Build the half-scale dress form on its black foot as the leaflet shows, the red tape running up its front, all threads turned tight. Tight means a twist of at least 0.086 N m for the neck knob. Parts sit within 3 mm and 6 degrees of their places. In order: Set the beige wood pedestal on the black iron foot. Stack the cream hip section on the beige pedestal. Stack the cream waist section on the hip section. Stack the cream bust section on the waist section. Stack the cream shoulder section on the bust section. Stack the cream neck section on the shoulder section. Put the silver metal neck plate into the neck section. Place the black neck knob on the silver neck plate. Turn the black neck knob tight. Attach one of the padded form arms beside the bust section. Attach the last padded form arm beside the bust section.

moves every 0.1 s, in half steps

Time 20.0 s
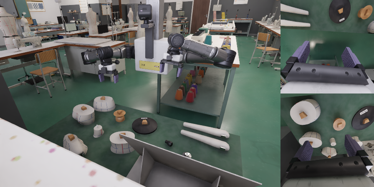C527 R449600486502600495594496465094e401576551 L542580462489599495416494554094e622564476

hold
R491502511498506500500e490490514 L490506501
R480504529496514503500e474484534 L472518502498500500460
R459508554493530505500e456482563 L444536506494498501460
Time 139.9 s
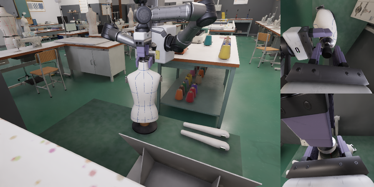C527 R504561446477520405403500524054e450530534 L504550448500600500460500409036e583505471

hold
hold
hold
hold
hold
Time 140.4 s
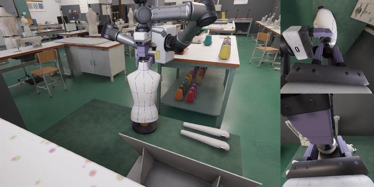C527 R504561446477521405403500524054e450530534 L504550448500600500460500408026e583505471

L500500500500550500500
L500500500500600500500
L500500500500624500500
L500500498500624500500e500522488
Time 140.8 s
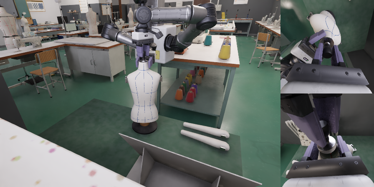C527 R504561446477521405403500524054e450530534 L504550449500600500418500443026e583509469

L500500498500624500500
L500500500498624500500
L500500500498626500500
L500500500500626500500e501518492
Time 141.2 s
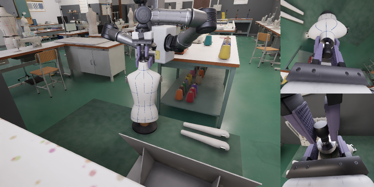C527 R504561446477521405403500524054e450530534 L504550449500600500407500537026e583514466

L500502498500626500500
L500500500500626500500
L500500500500626500500
L498500500500624500500e497516492
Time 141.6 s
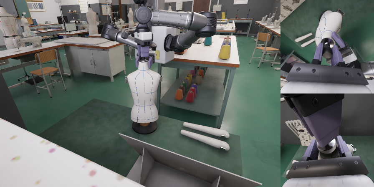C527 R504561446477520405403500524054e450530534 L504550448500600500471500596026e583518464

L498502500500624500500
L498500500498626500500
L498500500498626500500e499514494
L498502500500622500500
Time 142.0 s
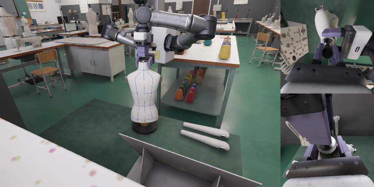C527 R504561446477520405403500524054e450530534 L504550448500600500555500583026e583521463

L498500500500606500500
L498500500500588500500
L498500500500576500500
L500500500500574500500e500506498
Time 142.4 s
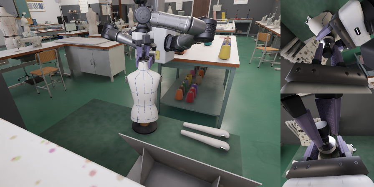C527 R504561446476520405403500524054e450530534 L504550448500600500593500536026e582524462

L500500500500574500500
L498500500500576500500
L498500500500576500500
L500500500500574500500
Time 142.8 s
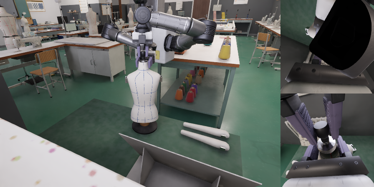C527 R504561446476521405403500525054e450530534 L504550448500600500599500484026e582526461

L500500500500574500500e500506498
L500500500500570500500
L500500500500548500500
hold
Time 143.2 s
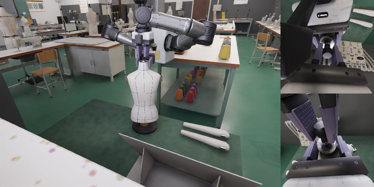C527 R504561446476521405403500524054e450530534 L504550448500600500585500448026e581527461

hold
hold
R500500500500498500526 L500500500500500500520
hold
hold
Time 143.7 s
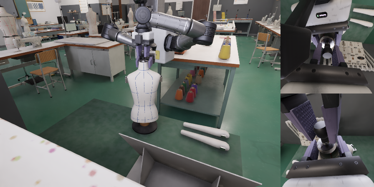C527 R504561446477520405403500524054e450530534 L504550448500600500585500448036e581527461

hold
hold
hold
hold
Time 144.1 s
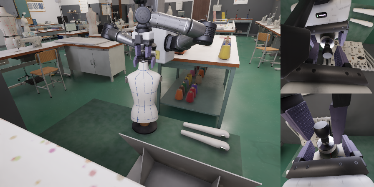C527 R504561446477520405403500523080e449530534 L504550448500600500585500447046e581527461

hold
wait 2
R505500520 L500478500e499476508
R512500543 L500456500e498458514
R517502564 L505444495500498502500e500456516
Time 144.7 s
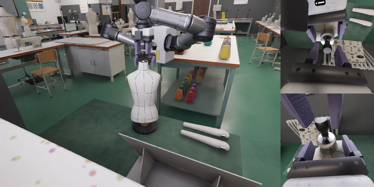C527 R505560451477520405403500523080e449529535 L504544448500600500585500447046e581523462

R522506570501498504500 L514452484500492500500e506464515
R524512559504488526500 L533470463498472500500e522474515
R528518543505478548492 L551490443494450503500e538490511
R531526532503470564500 L563510429493434505500e549508505
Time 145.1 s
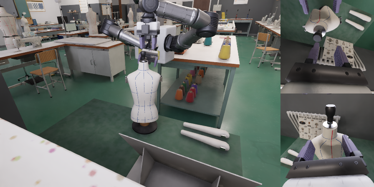C527 R510563463483518403403478513080e449524537 L512539440499600498595501470046e585518465

R534528528502466570500 L565518427491428507500
R532528524498466571500 L563522429491424509500
R529530520495466569500e508500497 L559522431489424512500
R531530520489464570500e483536490 L557522432487424512500
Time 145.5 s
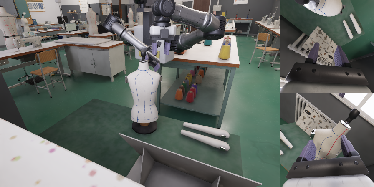C527 R517569468500511401426434492072e454518538 L524544425495599490597507522046e595522465

R531530518485464569500e474546489 L558520434486424514500
R531528518481464567500e474550489 L556520436486422516500
R533528518477466566500e472552490 L556520438486424516500
R531528518470466565500e473554492 L555526442488424518500
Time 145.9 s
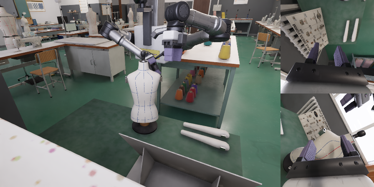C527 R524575471522502403467406491072e448528535 L536548412493597477570521568046e603525467

R531528520466464561500e473554496 L553536448489424520500
R531528520462464560500e473554498 L553546460491422521500
R531530522458466558500e473562498 L551554473491424521500
R533528522453470555500e477564497 L544562486495424523500
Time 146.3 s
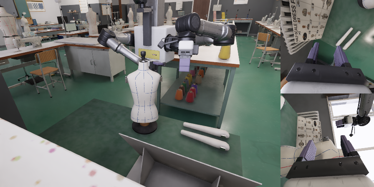C527 R530581476547490412509402516072e443539535 L546558404494594467521533592046e611531468

R533530522449470553500e480564499 L538568497497424525500
R534532524446472550500e484560500 L533572508500424526500
R532532524442476548500e492560499 L528572516502424526500
R534532526440480547500e496560499 L527572519506424525500
